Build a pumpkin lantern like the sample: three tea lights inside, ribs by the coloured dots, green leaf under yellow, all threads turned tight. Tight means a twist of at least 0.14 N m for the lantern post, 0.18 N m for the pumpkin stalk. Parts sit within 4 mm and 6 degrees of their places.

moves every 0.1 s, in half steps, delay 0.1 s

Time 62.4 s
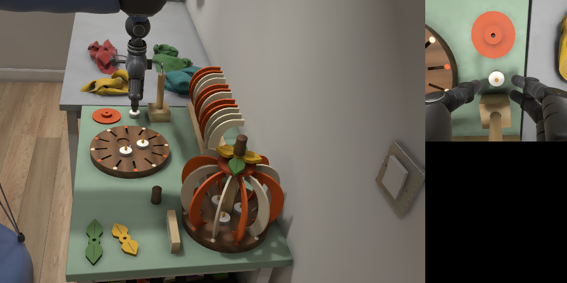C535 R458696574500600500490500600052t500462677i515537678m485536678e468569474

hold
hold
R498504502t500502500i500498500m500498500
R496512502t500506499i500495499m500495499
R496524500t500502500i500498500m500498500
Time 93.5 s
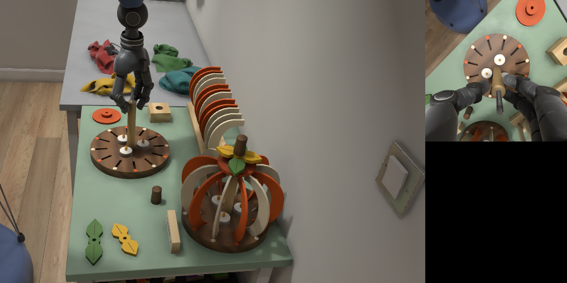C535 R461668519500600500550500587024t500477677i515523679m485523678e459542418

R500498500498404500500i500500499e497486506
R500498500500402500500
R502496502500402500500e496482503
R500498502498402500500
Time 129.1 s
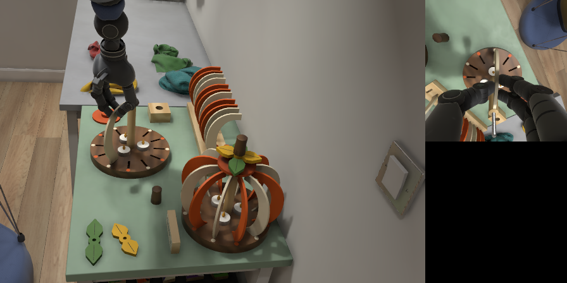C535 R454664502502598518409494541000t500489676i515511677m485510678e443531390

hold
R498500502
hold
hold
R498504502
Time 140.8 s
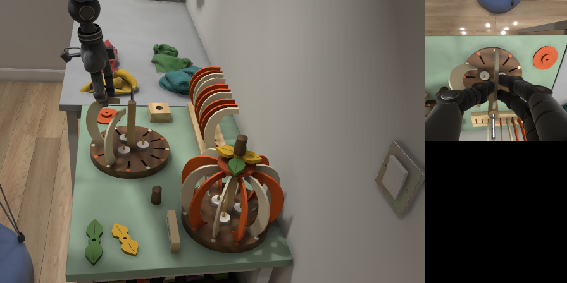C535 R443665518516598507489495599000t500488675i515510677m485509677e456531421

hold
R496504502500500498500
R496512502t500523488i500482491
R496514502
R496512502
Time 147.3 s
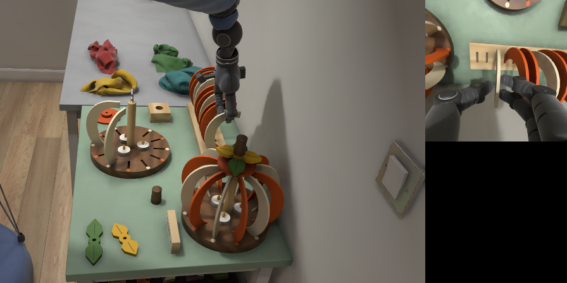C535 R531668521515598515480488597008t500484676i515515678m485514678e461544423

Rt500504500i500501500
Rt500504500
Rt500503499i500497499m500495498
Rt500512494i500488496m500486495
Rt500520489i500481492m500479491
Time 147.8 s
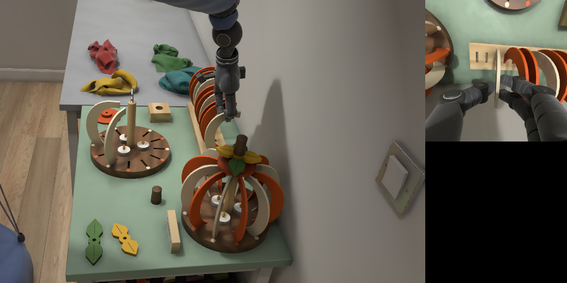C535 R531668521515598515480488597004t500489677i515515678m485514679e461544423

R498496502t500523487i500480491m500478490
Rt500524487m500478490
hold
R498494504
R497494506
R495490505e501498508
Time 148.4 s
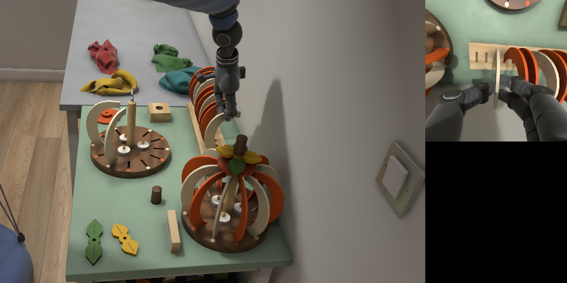C535 R531668521515598515480488597000t500490676i515512677m485512678e461544423

R496480502e498492502
R496470500e496488500
R492458497500496500500e495484495
R485452494500488500500e490476487
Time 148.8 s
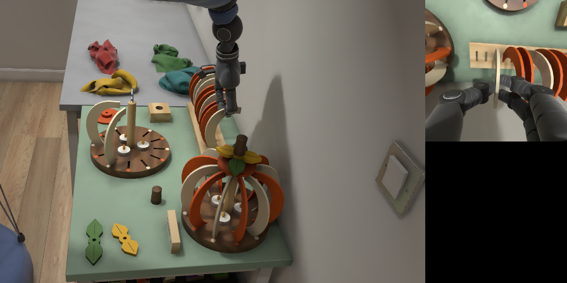C535 R531664521515598515480488597000t500490676i515512677m485511678e460541423

R467454490500468500500e485470478
R448466484498448500500
R426478477496428500500
R406490475496410500500e477470459
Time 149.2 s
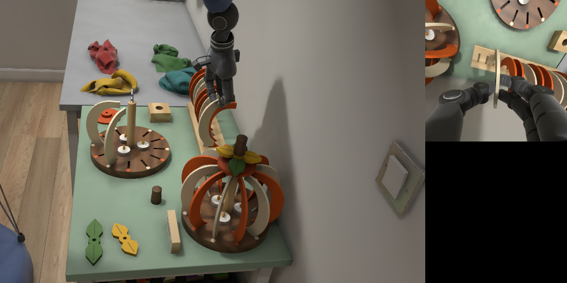C535 R523656518511598518454489588000t500490676i515512677m485511678e457534418

R397498471496400498500e475468461
R395500471498396498500e476468469
R393502471498394500500e477466477
R393500471498394498500e479464489
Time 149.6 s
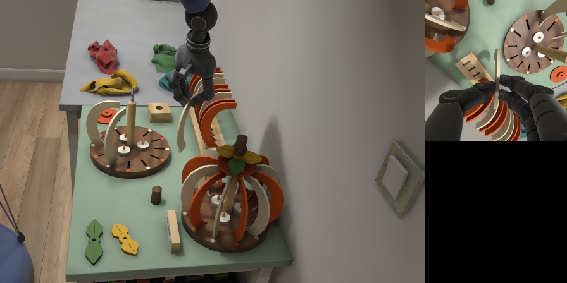C535 R504656513501598520410492543000t500490676i515512677m485511678e451526409

R396504473498398498500e482466496
R402508476498404498500e494500485
R418514480498420500500e509540475
R438520482500440500500e514556471
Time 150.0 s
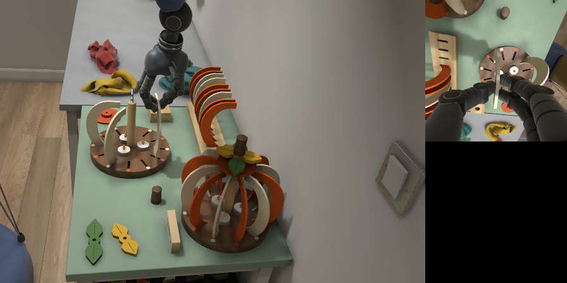C535 R479657506489598514407495463000t500490676i515512677m485511678e447520406

R463522491500464500500e514552482
R480520498500482500500e513542493
R492508503500492500500e508524497
R496502502
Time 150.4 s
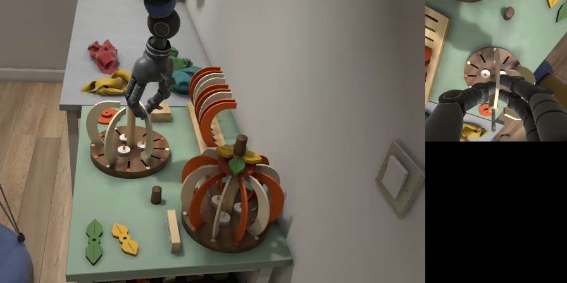C535 R473661504486598512419495442000t500490676i515512677m485511678e449530401

hold
hold
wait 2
R500498504
R500500504
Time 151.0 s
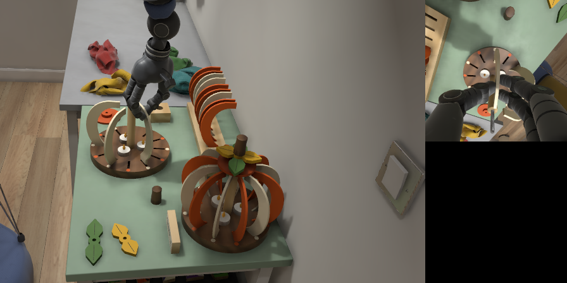C535 R472662504486598511419495441000t500490676i515512677m485511678e449531401

R498506502
R498510502
R498510502
R496506502
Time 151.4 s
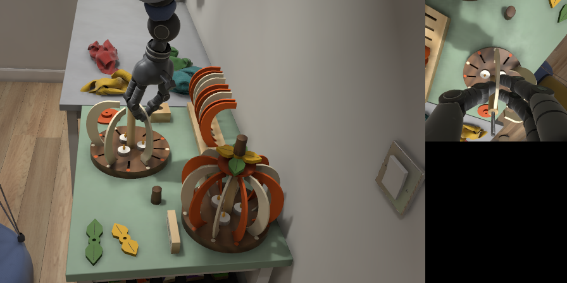C535 R473664504486598511419495441000t500490676i515512677m485511678e450532402

R496502502
hold
hold
hold
R498504500
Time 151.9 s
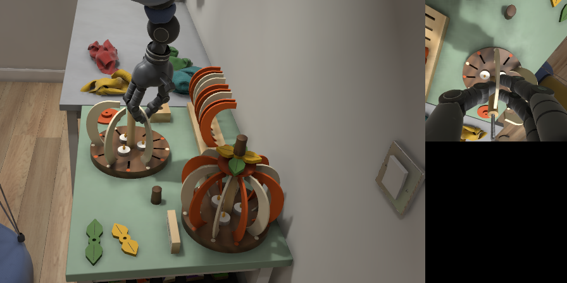C535 R473665504486598511419495441000t500490676i515512677m485511678e450533402

R498512500
R500514500
R500512502
R498506502
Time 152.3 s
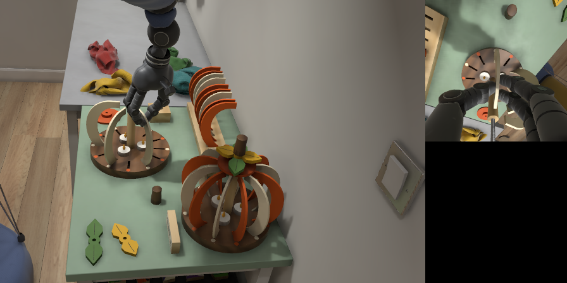C535 R473668504485598511419495441000t500490676i515512677m485511678e451534402

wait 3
Rt500512494i500490496m500489495
Rt500499500i500499500m500499500
Rt500498500i500501500m500501500
Rt500498500i500503500m500503500
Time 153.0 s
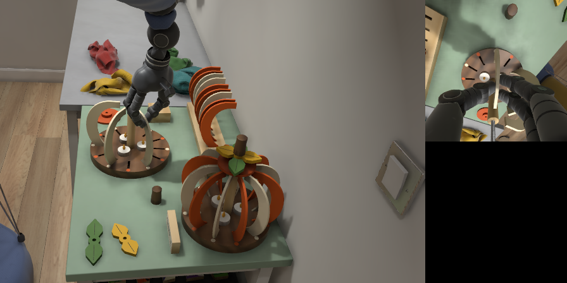C535 R473668504486598511419495441001t500489676i515513677m485512678e451535402

Rt500497500i500504500m500504500
hold
Rt500497500
Rt500498500i500500501
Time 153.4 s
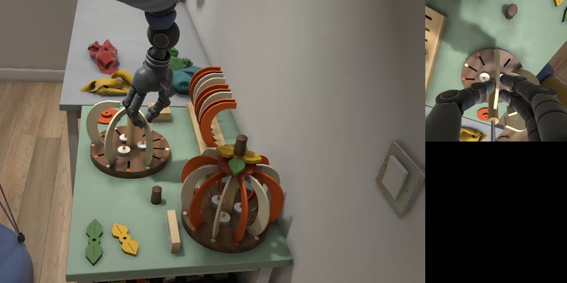C535 R473668504486598511419495441008t500485676i515516678m485515678e451535402

R498496502t500498500i500499500m500501500
R498492504t500498500i500499500
R495480505i500500499
R493462509i500501500
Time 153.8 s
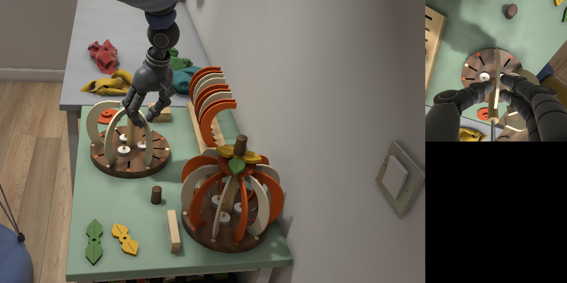C535 R473668504486598511419495441011t500483676i515516678m485517678e451535402

R498448516500506502500i500501500e492474503
R507440525500518502500
R526448533498538502500
R550464538498560502500
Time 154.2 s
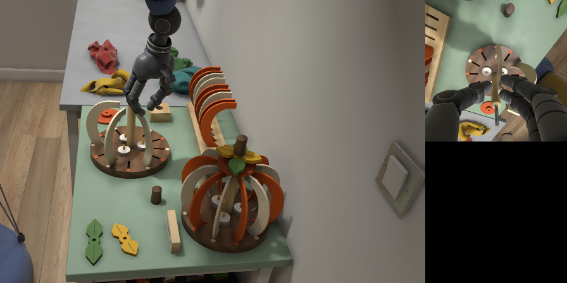C535 R473660506485598512417494444012t500482676i515517678m485517678e449530403

R573484543500580502500e516526514
R593498545500596502500e522536521
R603506549502606504500e527544529
R605508551502610502500e530548536
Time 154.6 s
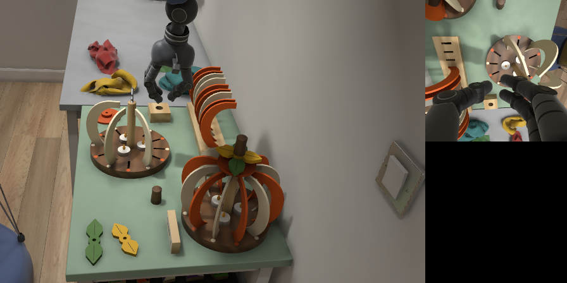C535 R488654516492598517400492499012t500482676i515517678m485517678e452533407

R603508551502610502500e531546544
R602508553502610500500e532546554
R597510548502602500500e529542560
R586510543502590498500e525536559
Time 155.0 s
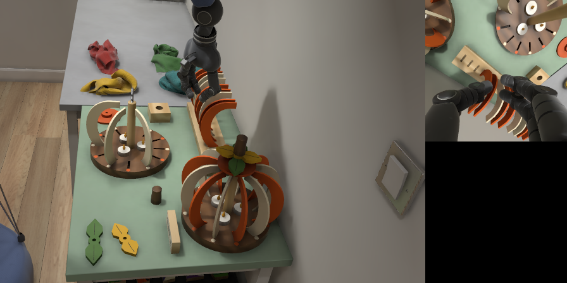C535 R511657526504598519431489571013t500482676i515517678m485517678e459542417

R564508534502570498500e520530551
R542506523502546498500
R523502513500526498500
hold
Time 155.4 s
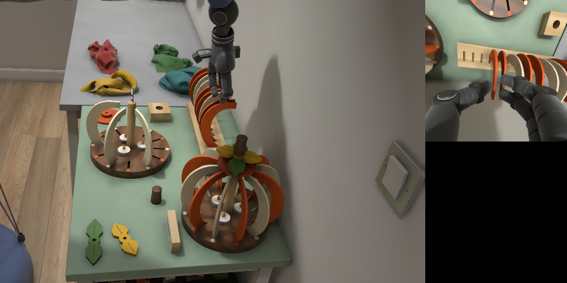C535 R526659533513598516476488596013t500482676i515517678m485517678e463547428

R498498502500502498500
R496498502
R498498502500500498500
hold
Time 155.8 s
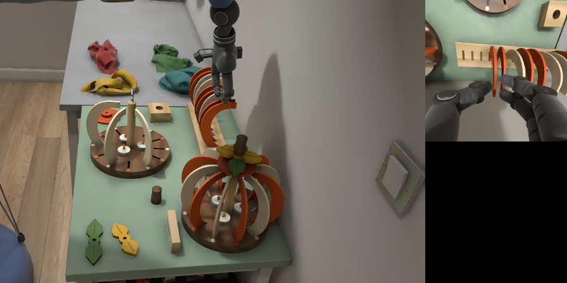C535 R528659534514598515480488597013t500482676i515517678m485517678e463548429

hold
R498502502
R500506500
R500514496
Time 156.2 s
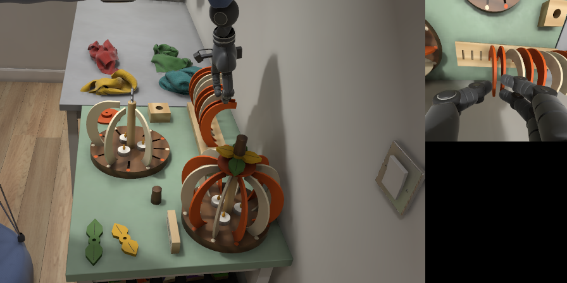C535 R528660534515598515480488597013t500482676i515517678m485517678e463548429

R503518494
R501520492
R501518488
R502516486
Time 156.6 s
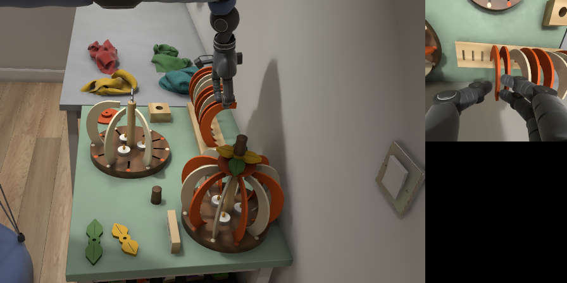C535 R529664532515598515480488597013t500482676i515517678m485517678e464551428

R500514486
R499510488
R499506492
hold
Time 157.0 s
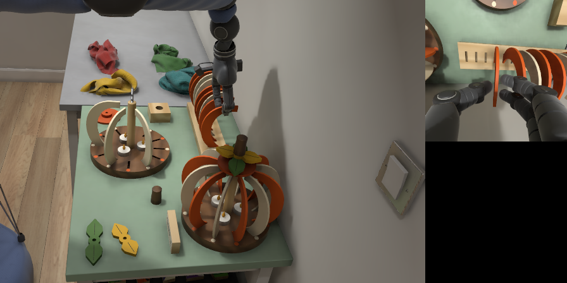C535 R529668529515598515480488597013t500482676i515517678m485517678e464553426

hold
hold
Rt500504501i500496501m500494500
hold
Rt500504500i500495500
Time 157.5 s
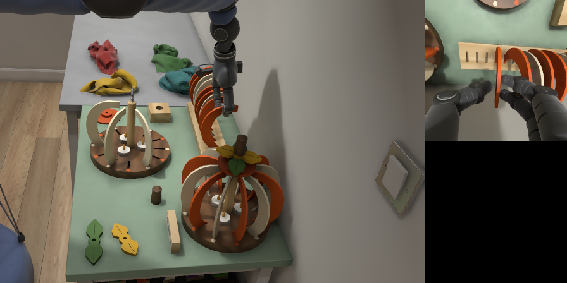C535 R529668529515598515480488597012t500482676i515517678m485516678e464553425

Rt500506499i500493499m500500499
R498498502t500506500i500498499
hold
Rt500507496i500491496m500490497
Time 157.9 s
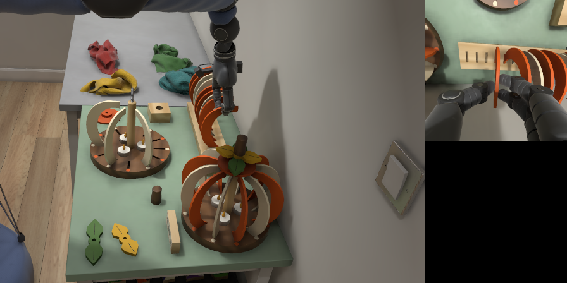C535 R529668529515598515480488597003t500488677i515513679m485514678e464553425

Rt500516490i500482492m500482493
Rt500523486i500476489m500476490
R498496502m500479491
Ri500479490m500480491
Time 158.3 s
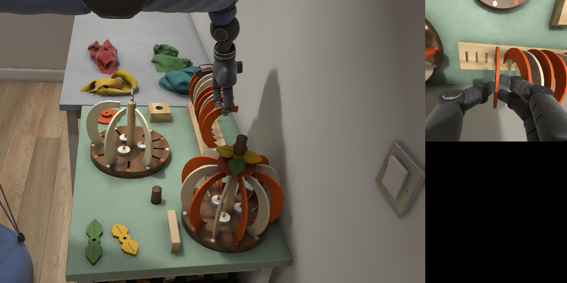C535 R529668529515598515480488597000t500489676i515511678m485511677e464553425

R498496504
R498494504
R498492504
R498484504
R496472502e498484504
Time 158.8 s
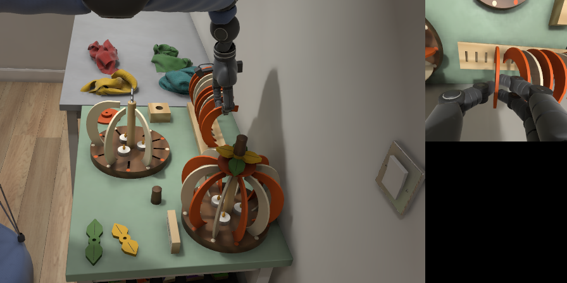C535 R529668529515598515480488597000t500489676i515511678m485511677e464553426

R496456500
R494438497
R485426494
R471418492498496500500
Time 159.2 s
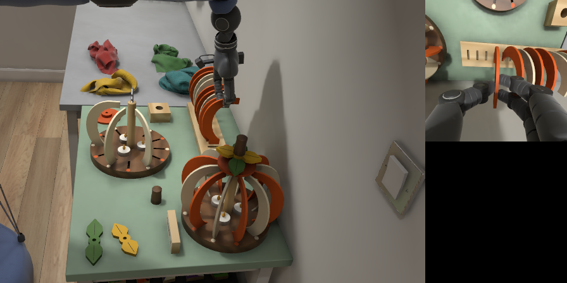C535 R529661529515598515480488597000t500489676i515511678m485511677e462548425

R449416490498492500500e481452476
R425420485498490500500e475452461
R408422479498488500500e471454452
R398426478498484502500e470458450
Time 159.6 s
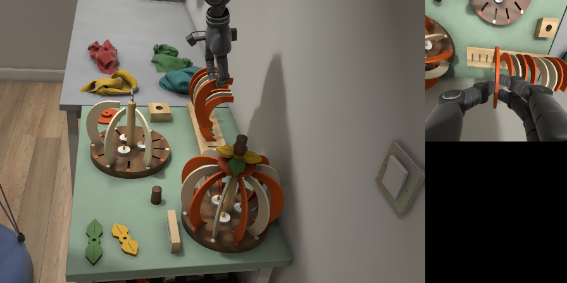C535 R519643526515598515476489596000t500489676i515511678m485511677e458538418

R396430477496484502500e469460454
R394430477496484502500e467462454
R392430477496484502500e465462454
R392434475496484502500e465464456
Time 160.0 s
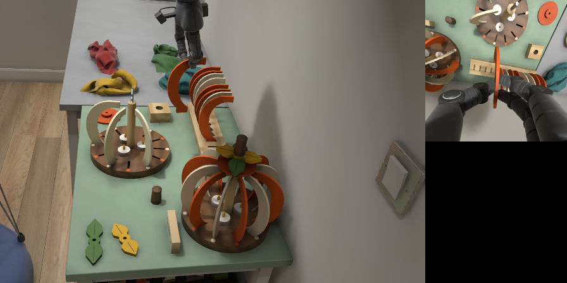C535 R501630522514598515466490594000t500489676i515511678m485511677e451528407

R390444477496484502500e467470458
R388456476496484502500e467474456
R382476476496482502500e461464459
R384494476496482502500e458458465
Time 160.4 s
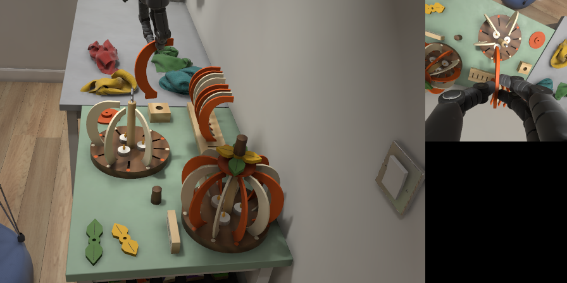C535 R475616516514598515454493589000t500489676i515511678m485511677e443520398

R394518479498484502500e472480468
R412546481498488502500e493512475
R437574486498490502500e514538486
R461598493e529556495
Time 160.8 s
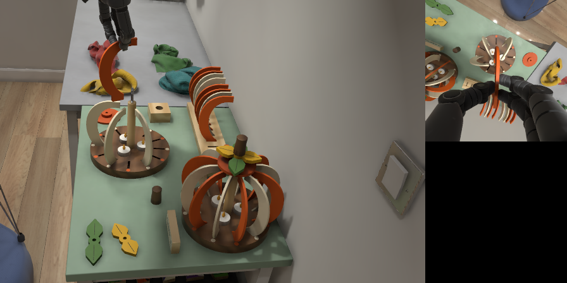C535 R453619511513598515445495583000t500489676i515511678m485511677e437515392

R474616497500496502500e536568502
R480620498500496502500e538574505
R484612500e536574506
R488600501e532570506
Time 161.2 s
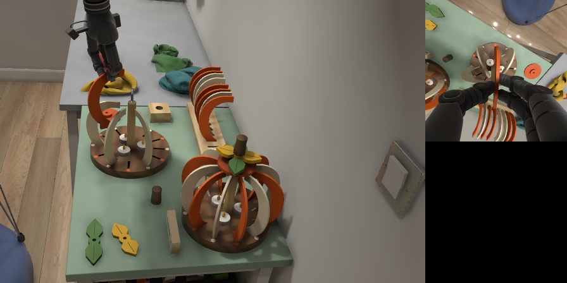C535 R447643509511598514442495581000t500489676i515511678m485511677e444527394

R492578499e522556503
R496552500
R498528502
hold
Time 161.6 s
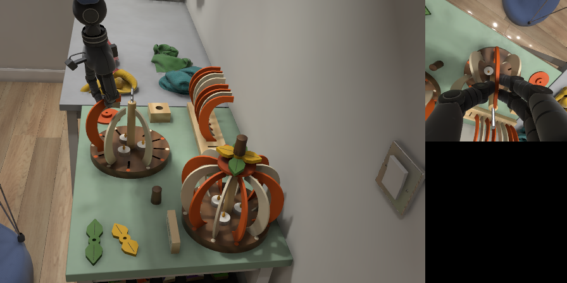C535 R446661509511598514441495581000t500489676i515511678m485511677e450538397

R498500502
hold
hold
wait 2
R500498502
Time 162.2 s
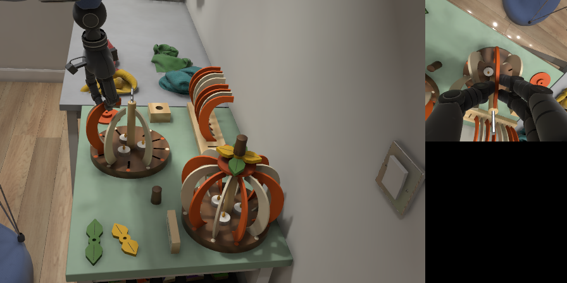C535 R446662509511598515441495581000t500489676i515511678m485511677e450540397

R500500502t500524487i500480491m500481492
R498504502
R498508502
R498508502
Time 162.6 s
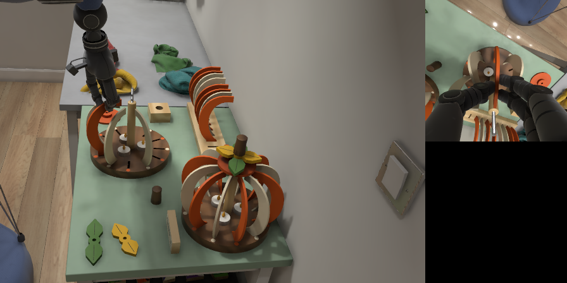C535 R446663509511598515442495581000t500489676i515511678m485511678e451540397

R498506502
R498502502
hold
hold
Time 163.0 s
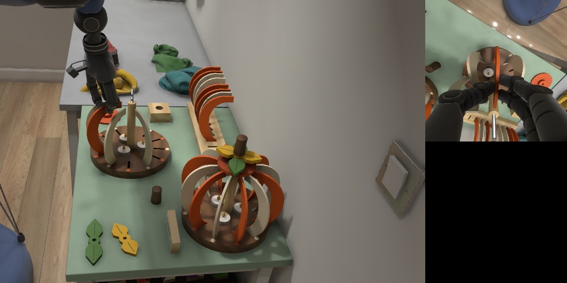C535 R446665509511598515442495581000t500489676i515511678m485511678e451542397

R496504502
R496512502500500498500
R496514502
R496512500
R496506500
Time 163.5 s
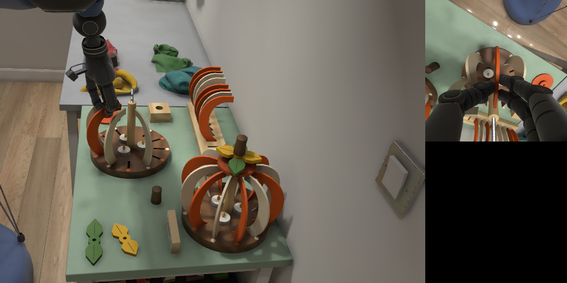C535 R446667509512598515441495581000t500489676i515511678m485511678e452544398

hold
R498500502
hold
Rt500519490i500485493m500486494
Rt500506497i500495498m500495498
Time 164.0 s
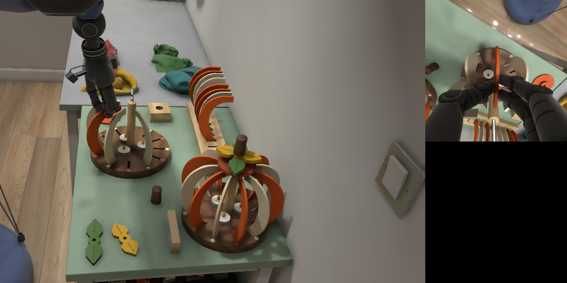C535 R446668509512598515441495581000t500489676i515511678m485511678e452544397

Rt500499500i500501500m500501500
Rt500498500i500502500m500502500
Rt500497500i500503500m500503500
Rt500497500i500503500m500503500
Rt500497500i500503500m500503500
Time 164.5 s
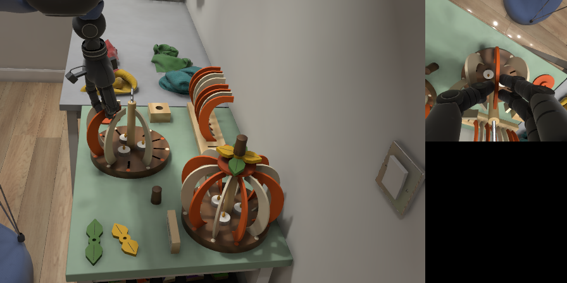C535 R446668509512598515441495581005t500486676i515514678m485513678e452545397

Ri500502500m500503500
Rm500503500
R498494502
R500490502
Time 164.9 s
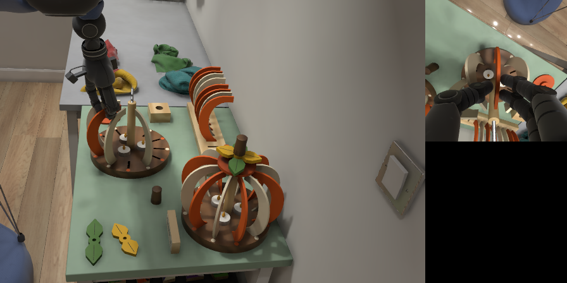C535 R446668509512598515441495581010t500483676i515516678m485516678e452545397

R503476504
R507460507
R515440512t500499500e485462490
R526426517500502500500e483454494
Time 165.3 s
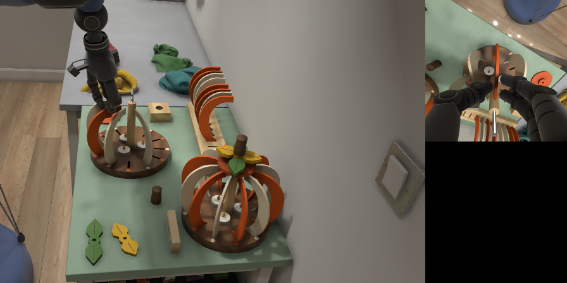C535 R447664509512598515441495581011t500483676i515516678m485517678e451542397

R543424525500506500500e488460501
R561434529500510500500t500499500e493468509
R582454536500512500500e504482521
R596474542502516500500e512496532
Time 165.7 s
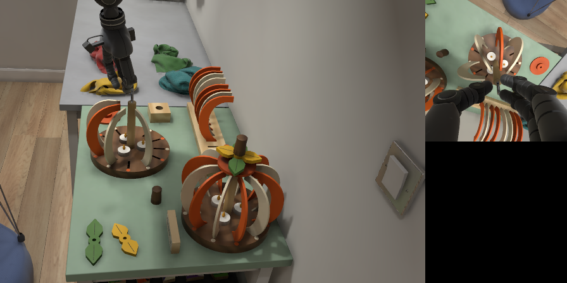C535 R459648514512598515446494584012t500482676i515517678m485517678e448532399

R603494545502518500500e521508541
R609506547502518500500e526516549
R609514547500518500500e530522554
R609518547500518498500e530524556
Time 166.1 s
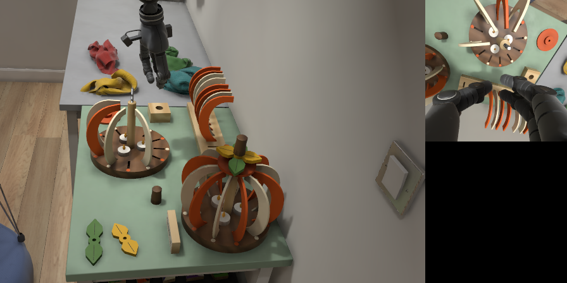C535 R482647524512598514457493590013t500482676i515517678m485517678e453532408

R609520547502518498500e529528560
R607520545502518498500e527530560
R607524545502518498500e528534568
R603524545502518498500e526532570
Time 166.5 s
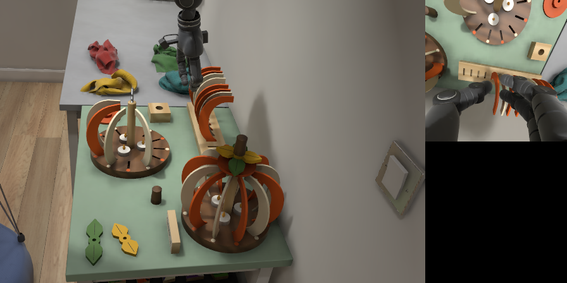C535 R506652533513598513469492595013t500482676i515517678m485517678e459537422

R588524539500516498500e522532565
R571522531500514496500e518530553
R546520520e512524536
R527514511500504496500
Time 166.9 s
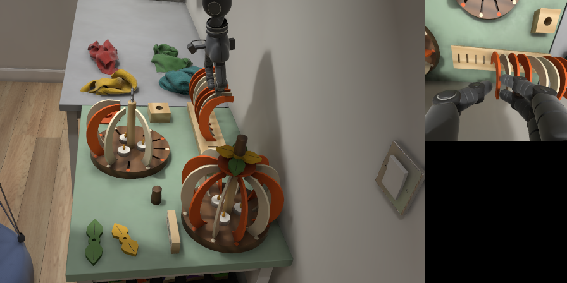C535 R524657540514598512479491597013t500482676i515517678m485517678e463542436

R509506505
R500500502500502498500
hold
hold
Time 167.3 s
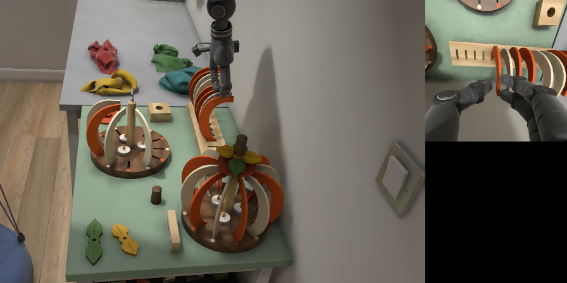C535 R526659541515598512481491598013t500482676i515517678m485517678e464544438

R497498508
R496496514
R496496520
R495496522
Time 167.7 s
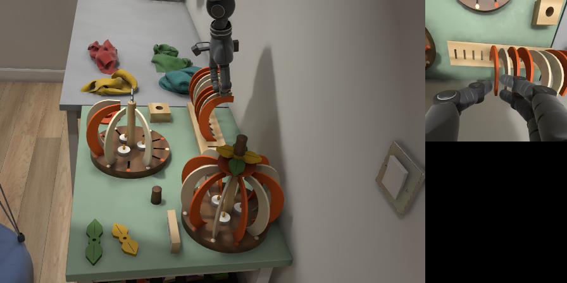C535 R526659543516598512481491598013t500482676i515517678m485517678e464544439

R495496522
R496494518
hold
hold
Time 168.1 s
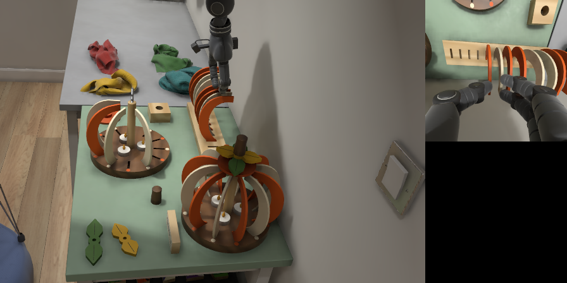C535 R526659546516598512481491598013t500482676i515517678m485517678e465544443

hold
R498504498
R499510494
R499516488500498500500
